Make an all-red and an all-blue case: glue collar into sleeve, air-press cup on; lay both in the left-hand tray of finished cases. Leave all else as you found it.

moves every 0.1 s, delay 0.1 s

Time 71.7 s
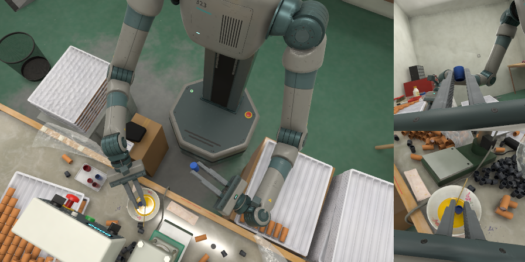C570 R449773270527567431407500464018e423749399 L500725297422470555555508583023e593753335

R470472522507501502500
R457481532509501504500
R446490540512501504500
R441495545513501505500
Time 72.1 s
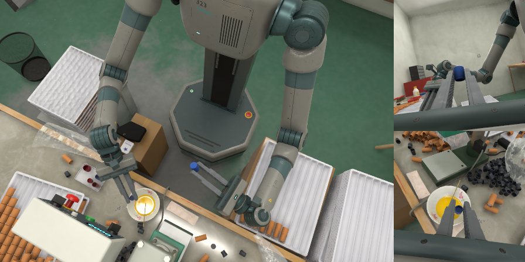C570 R438763278524573436407500465018e412744400 L500725297422470555555508583023e593753335

R439501547514502505500e464480521
R440506547514502505500e467482522
R441510546514502504500e471483522
R444512543513502504500
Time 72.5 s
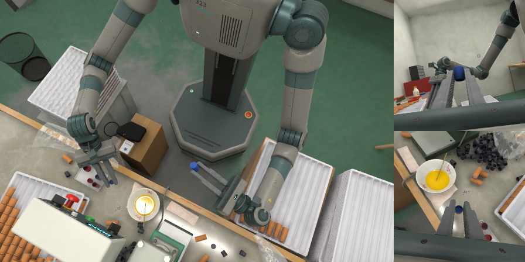C570 R418763293519583448406500466018e400737408 L500725297422470555555508583023e593753335

R454510535510501504500
R467507526508501503500
R481504515
hold
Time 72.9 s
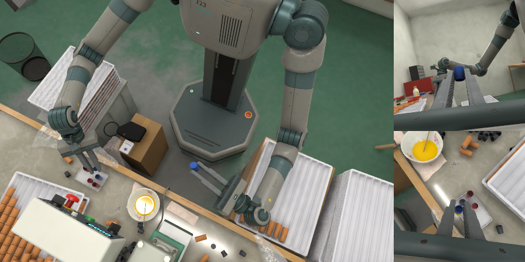C570 R404767303515589456405500468018e395734413 L499725297422470555555508583023e593753335

hold
hold
hold
hold
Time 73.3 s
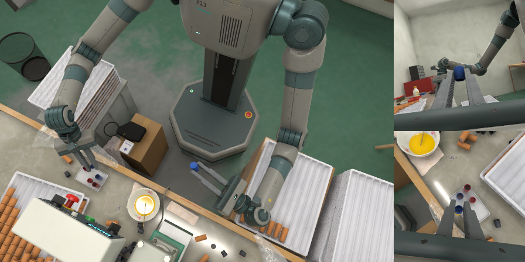C570 R402767305514590458405500468018e394733414 L499725297422470555555508583023e593753335

R501498501
hold
R502499501
hold
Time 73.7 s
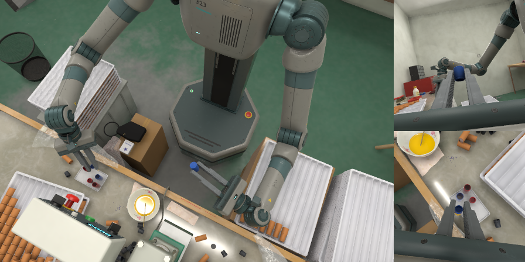C570 R402767305514590458405500468018e394733414 L499725297422470555555508583023e593753335

hold
R503500495
R504501489
R506502482
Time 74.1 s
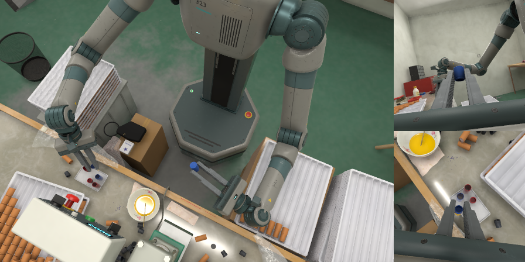C570 R402767304514590458405500468018e394733414 L499725297422470555555508583023e593753335

R507503478
R508504479
R506504484
R505504490
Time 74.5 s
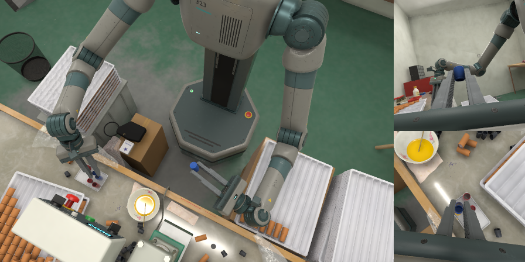C570 R404769298515590458405500468018e396733407 L499725297422470555555508583023e593753335

R503502493
R502501496498500500500
R501500497495500499500
R501500499491500497500
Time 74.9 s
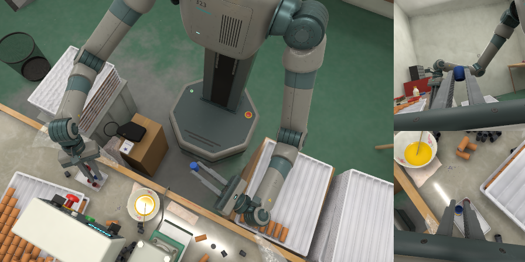C570 R405770294514590458405500468018e397733404 L499725297422470555555508583023e593753335

R501499501486500495500
R500499502484500495500
R500499503483500495500e509517532
R499500503485501495500
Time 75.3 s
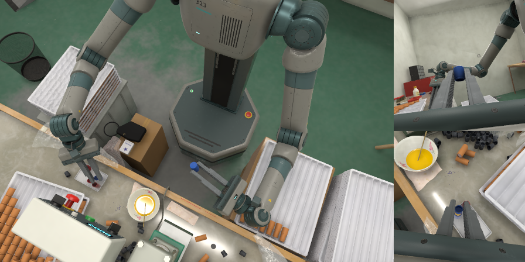C570 R405770294518583447405500468018e398737412 L500725297422470555555508583023e593753335

R500501504486501496500
R499502504488500496500
R499504506489500497500
R499504505492500498500
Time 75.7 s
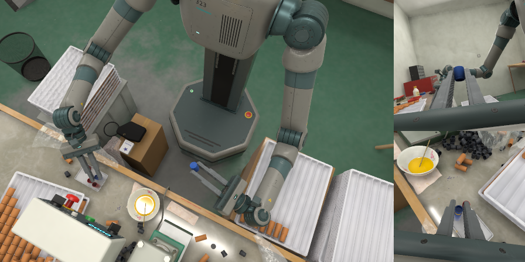C570 R405771295522572434405500468018e401741422 L500725297422470555555508583023e593753335

R499505504
hold
hold
hold
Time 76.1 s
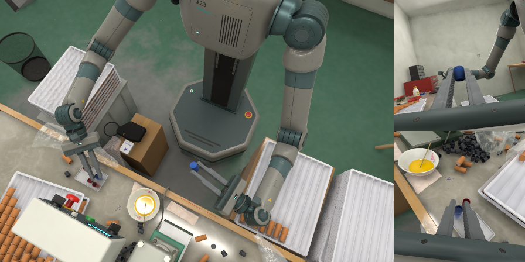C570 R405772296523567429405500468018e403743426 L499725297422470555555508583023e593753335

hold
hold
hold
hold
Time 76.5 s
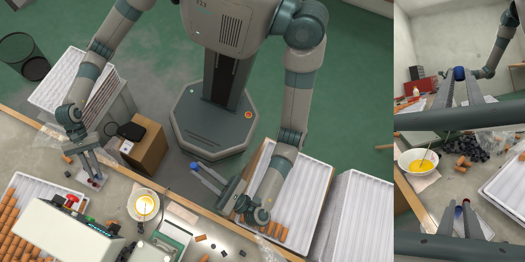C570 R405772296523567429405500468018e403743426 L499725297422470555555508583023e593753335

hold
R501500500500500500510
R501500500500500500504
R501498500
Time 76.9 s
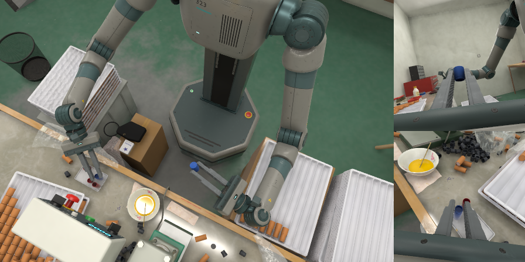C570 R405773296523567429405500468028e403743426 L499725297422470555555508583023e593753335

R501494501
R501492501
R500490501
R500492501
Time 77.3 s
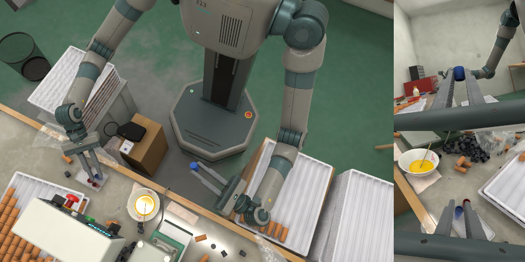C570 R405772296523567429405500468022e403743426 L499725297422470555555508583023e593753335

hold
hold
R501498500
R501498500500500500490
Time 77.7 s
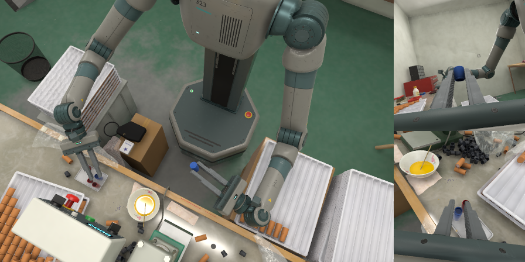C570 R405770296523567429405500468022e402743426 L499725297422470555555508583023e593753335

hold
hold
hold
R501500501
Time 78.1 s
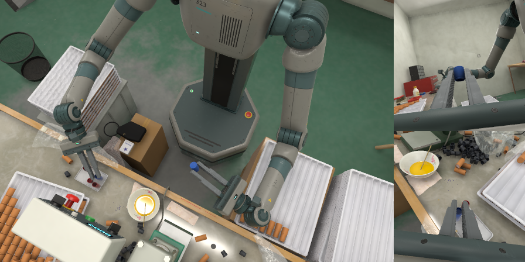C570 R405770296523567429405500468012e402743426 L499725297422470555555508583023e593753335

R501503501
R500507501
R500511502
R500516503
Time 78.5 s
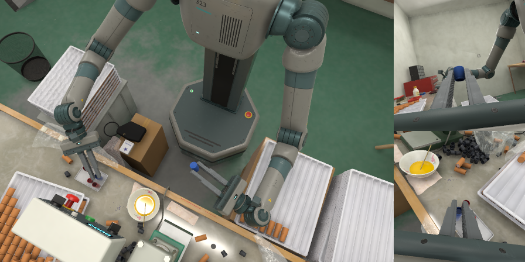C570 R405770296523567429405500468012e402743426 L499725297422470555555508583023e593753335

R500521504
R500524504
R500524504
R501520503
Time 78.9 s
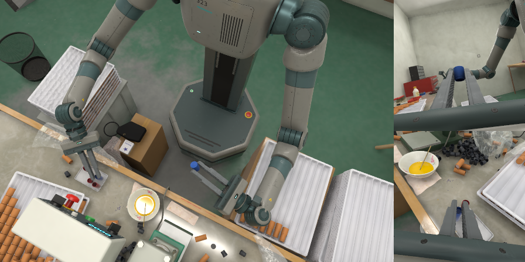C570 R404771296523564427405499468012e403743427 L500724298422470555555508583023e593753335

R502513503
R502506502
R502500501
R501497501
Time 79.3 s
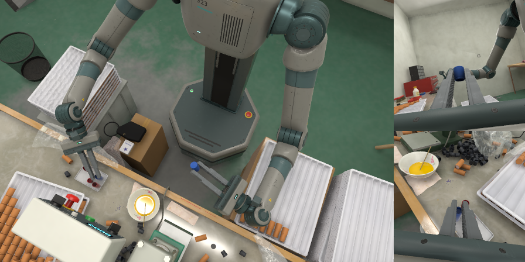C570 R404771296524564427405499468012e403743427 L500725297422470555555508583023e593753334

R501496501
R501497502501500500512
hold
hold
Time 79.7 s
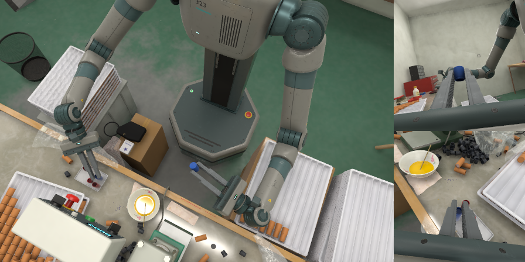C570 R405770296524566429405500468021e402743426 L499725297422470555555508583023e593753335

hold
R500501501
R500504501499500500500
R500510502498500499500
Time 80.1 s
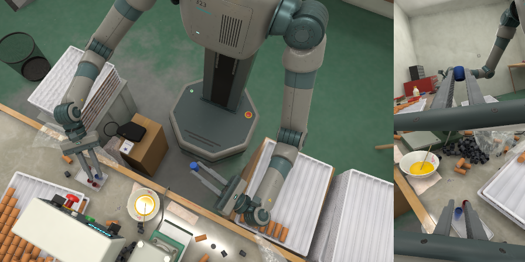C570 R405770296524566429405500468024e402742426 L499725297422470555555508583023e593753335

R500516503496500499500e511509506
R500521504495500499500
R500522504494500499500
R499520504495500499500
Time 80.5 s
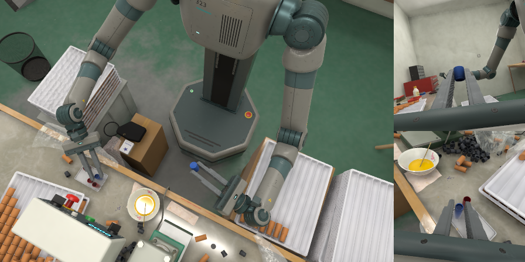C570 R404775297525564427405500468024e404745429 L499725297422470555555508583023e593753335

R500517503496500499500
R500512502497500499500
hold
hold
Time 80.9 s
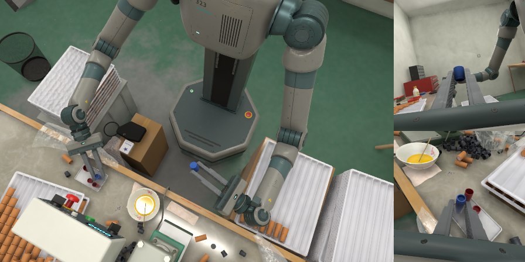C570 R404781298526560424405500468024e407747432 L499725297422470555555508583023e593753335

hold
hold
hold
hold
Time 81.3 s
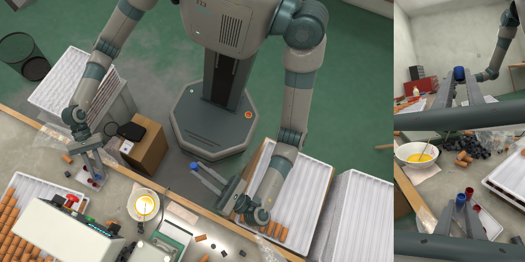C570 R404782298526559423405500468024e407747432 L499725297422470555555508583023e593753335

R501499501500500500491
hold
hold
R500499501500500500494
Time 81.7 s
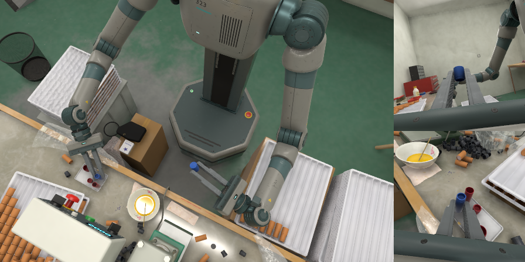C570 R404782298526559423405500468018e407747432 L499725297422470555555508583023e593753335

hold
hold
R501496500
R501490500
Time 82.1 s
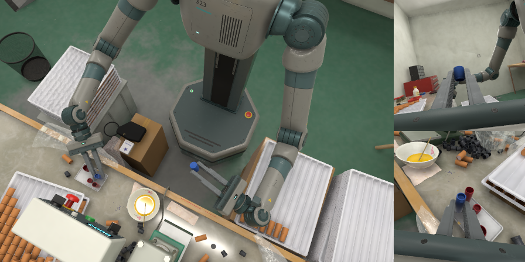C570 R404782298526559423405500468018e407747432 L499725297422470555555508583023e593753335

R502479500
R503468501
R511460502498498499500
R525459505496495497500
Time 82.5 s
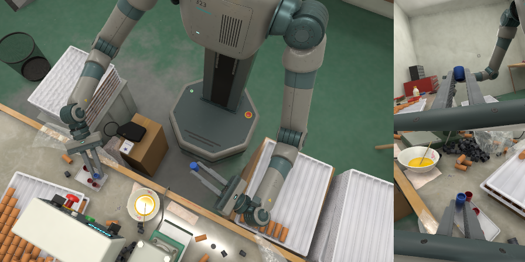C570 R404777298526559423405500468018e406746432 L499725297422470555555508583023e593753335

R543461508493491496500
R560465511491488494500e510507510
R572467513490486493500e515511510
R577469514489485493500e518513509
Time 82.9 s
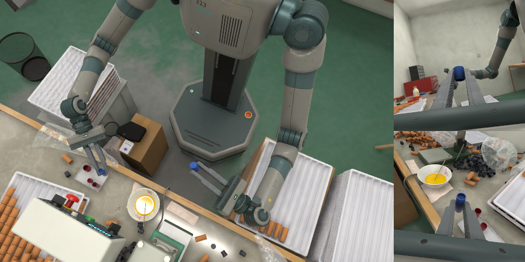C570 R416764300534553422408501461018e405746435 L499725297422470555555508583023e593753335

R578469514488485493500e518512507
R578469515488484492500e519512505 L500498501
R578469515488484492500e521513502 L495496504501500501500
R578469516489484492500 L488492510503500503500
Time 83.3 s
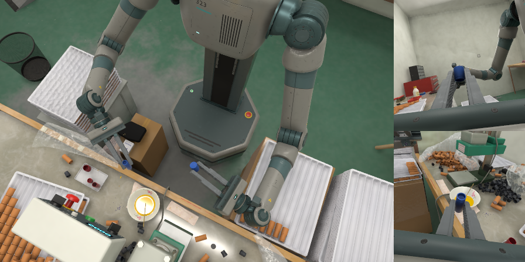C570 R441754304550540424416502446018e411750438 L500725297422470555555508583023e593753335

R577469515489485493500 L478488517505501506500
R573469514490486493500 L469483524506501509500
R566470507491488494500 L464482527507501511500e463513522
R554471498494491496500 L464484527507500511500e462513524
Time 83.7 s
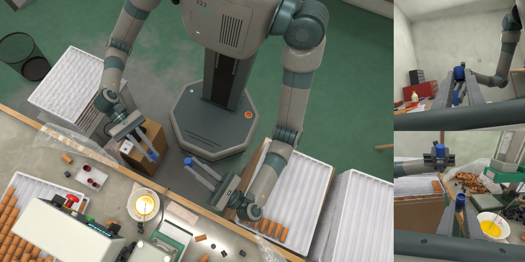C570 R470743310568524430428501431018e421755436 L492721302425462553555507583023e585756340

R540475490496495498500 L469491523506500508500e467510521
R526480489 L477500517504500505500
R515487491 L485506510
L492508506
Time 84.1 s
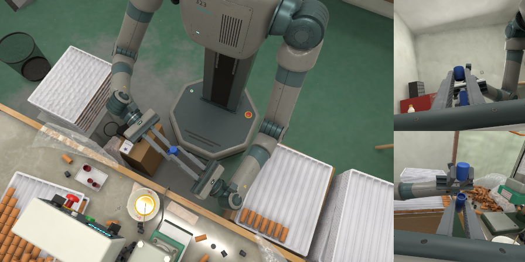C570 R482735308572520434432500426018e424757430 L482718309429452551555507583023e577759345

R503497498 L496506504
R501498500
hold
hold
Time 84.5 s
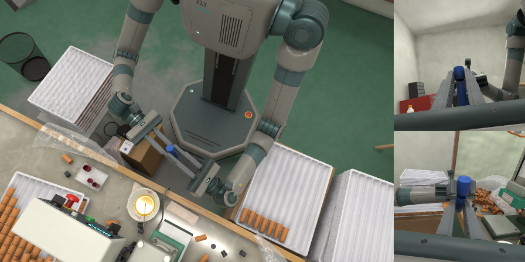C570 R484734306572519434432500426018e425757427 L480720310429451551555507583023e575760347

hold
hold
hold
L501499500
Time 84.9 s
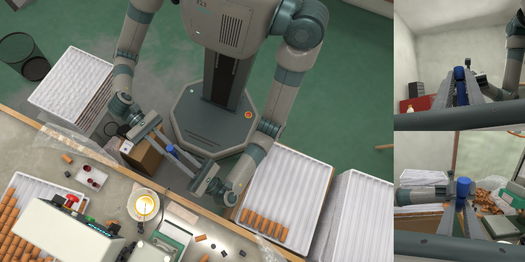C570 R484734306572519434432500426018e425757427 L480721311429451551555507583023e575760347

hold
hold
L502500500
L502501500
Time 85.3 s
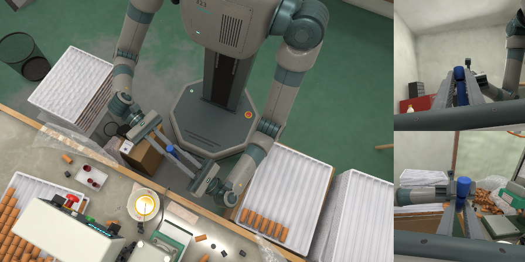C570 R484734306572519434432500426018e425757427 L480720310429451551555507583023e576759346

L503503500
L503504499
L502504500
L501503500
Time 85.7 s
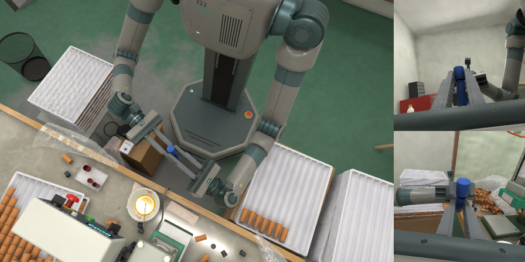C570 R484734306572519434432500426018e425757427 L481722310429451551555507583023e576759346

L500502501499500500500
L500502502499500499500
L499502502498500497500
L500503501496500495500
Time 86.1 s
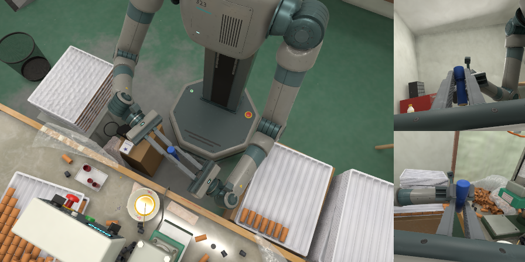C570 R484734306572520434432500426018e425757427 L480723310429452551555507583023e576759346

L500503501495500493500
L501503500494499491500
L501502500494499491500
L502501500495499493500
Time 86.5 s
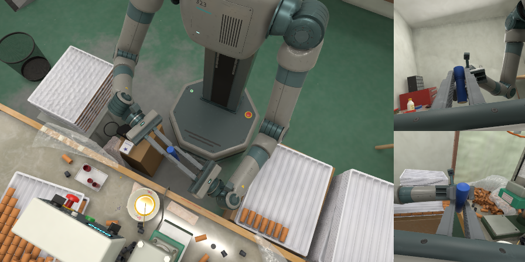C570 R484734306572519434432500426018e425757427 L480724310425461553555507583023e580758343

hold
L501500500498500498500
hold
hold
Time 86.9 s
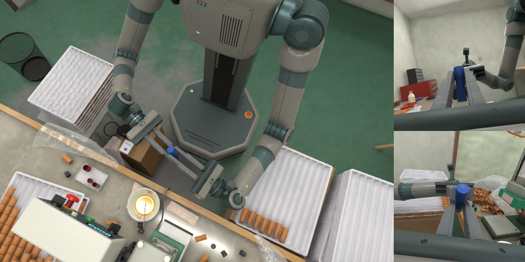C570 R484734306572520434432500426018e425757427 L480724310423466554555507583023e582757342

hold
L501499501500499500511
hold
hold
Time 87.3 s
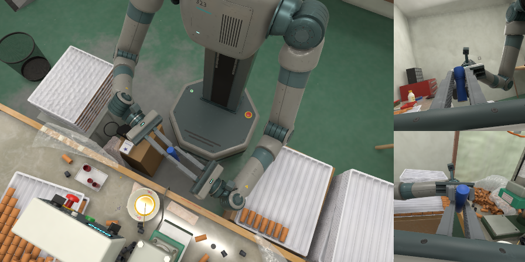C570 R484734306572520434432500426018e425757427 L480724310423467554555508583034e582757341

hold
L501499501
L503498499
L507499496
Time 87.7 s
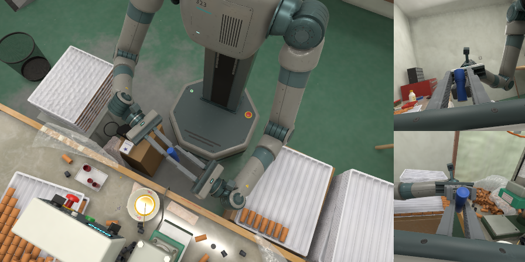C570 R484734306572519434432500426018e425757427 L480724310422467554554507584034e583757342

L517502488500500499500e506497494
L525508478500498497504
R500501498 L528517463499493491500
R499504493501502501500 L525527450498487484500
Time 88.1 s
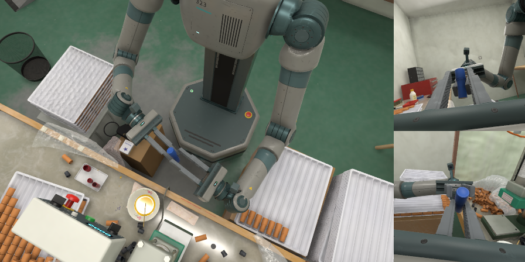C570 R484734306572519434432500426018e425757427 L485725306422468553554507584038e585757340

R496512480504505502500 L519536438497480476500
R493521466507508504500 L515542430497476471500e539484483
R489530452509512506500 L514545426497473468500e537483483
R486535443511514508500 L514546425497472467500e533481481
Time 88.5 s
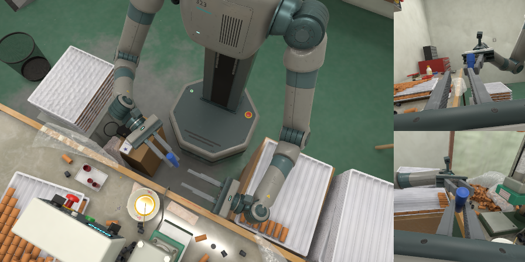C570 R483737301569523431429501429018e426757424 L492736288408489538538498592038e597752335

R484538439512516508500 L515546425496472466500e530479479
R483539437513516509500 L517545425496472466500
R483539437513516509500 L518545426496472467500
R482539437512516509500 L518542429496473469500
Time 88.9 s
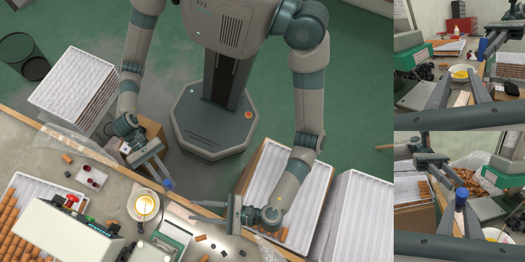C570 R478750281555538425419503442018e433757409 L497752262404527507505492600038e608746328

R483538440512516509500 L516534442497478474500
R484536444511515508500e530487450 L512524458497483481500
R487528455509513507500 L507513477498490488500
R490520468507510505500
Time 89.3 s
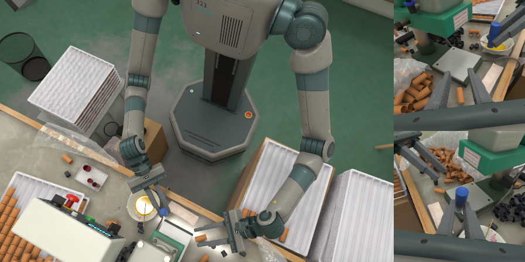C570 R473763260538553424410502457018e442754392 L503765241418555482477498597038e609739320

R494510483
hold
L499498502500500500500
R499500501
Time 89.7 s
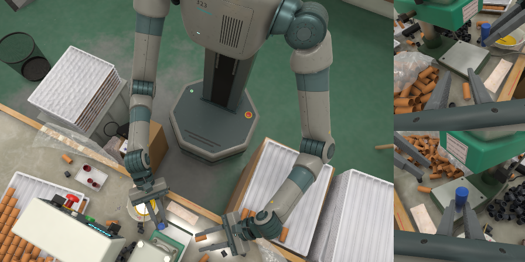C570 R471768251529559424406500465018e447751384 L504766238422559478473500596038e609738319

hold
L500499501
hold
hold
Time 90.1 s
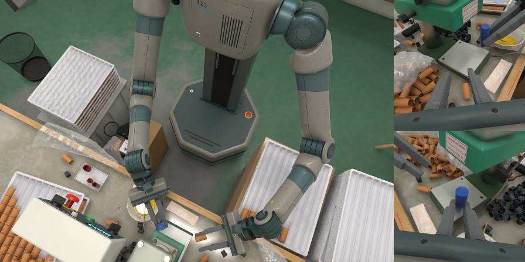C570 R471769251528559424406500465018e447751384 L504766238422559478473500596038e609738319

R498498502 L499499502
hold
hold
hold
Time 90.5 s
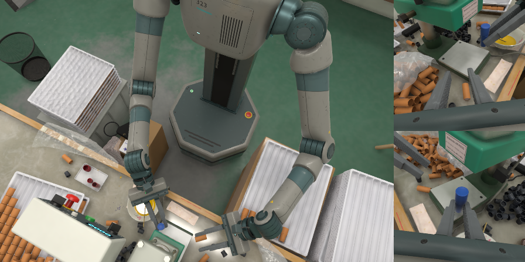C570 R470769251528559424406500465018e447751384 L504766239422559478473500596038e609739319

L499499501
hold
hold
R501500496
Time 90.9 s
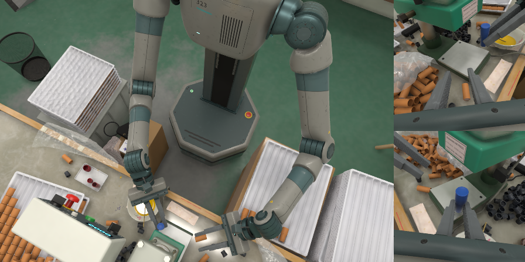C570 R470768251528559424406500465018e447751384 L504766239422559478473500596038e609739319

R503502489
R506504476
R507505466
R508506460
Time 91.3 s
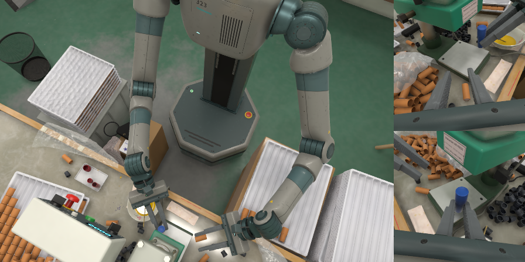C570 R472770246529559424406500465018e448748379 L503766239422559478473500596038e609739319

R509507460
R508508468
R506508477
R503507488
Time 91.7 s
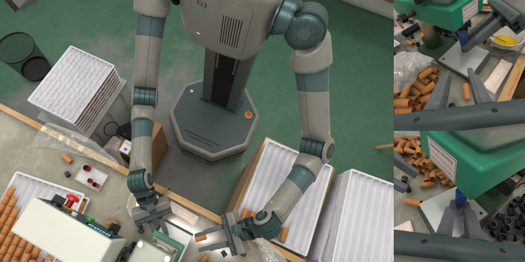C570 R475773233529559424406500465018e452741368 L503766238422559478473500596038e609739319

R501505494
hold
hold
hold
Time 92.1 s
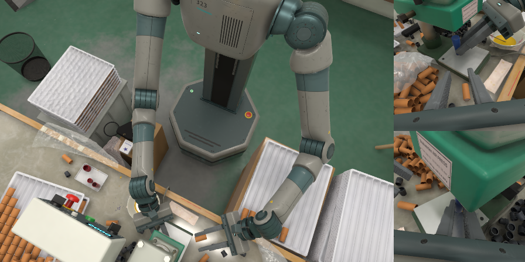C570 R475774231529559424406500465018e452740367 L503766239422559478473500596038e609739319

R500500501500500500516
hold
hold
hold
